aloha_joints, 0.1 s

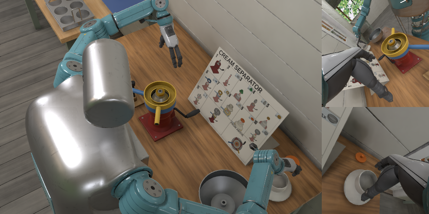R joints 60 36 -65 79 28 -64 63, 623 -265 86, 2 0 -100, 96 -28 2, 94, tips 15 -8 124, 21 101 126, 4 101 125. L joints 70 55 -47 76 106 -95 -72, 500 339 264, 0 0 -100, 2 100 0, 96, tips 17 22 119, 22 -107 124, 4 -110 125. Torso joints 298. Base. Camera -69 -581 1333, 30 53 -80, 86 -51 -1
[1.224, 0.963, -0.819, 1.329, 1.852, -1.657, -1.259, 1.00, 0.017, 0.022, 0.119, 0.022, -0.107, 0.124, 0.004, -0.110, 0.125, 1.048, 0.631, -1.139, 1.372, 0.482, -1.113, 1.097, 0.98, 0.015, -0.008, 0.124, 0.021, 0.101, 0.126, 0.004, 0.101, 0.125, 0.298, 0.000, 0.000, 0.000]

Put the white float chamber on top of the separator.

[1.223, 0.963, -0.819, 1.329, 1.852, -1.656, -1.259, 1.00, 0.017, 0.022, 0.120, 0.022, -0.110, 0.123, 0.004, -0.110, 0.125, 1.042, 0.627, -1.140, 1.358, 0.477, -1.100, 1.098, 0.98, 0.015, -0.008, 0.124, 0.021, 0.101, 0.125, 0.004, 0.102, 0.125, 0.298, 0.000, 0.000, 0.000]
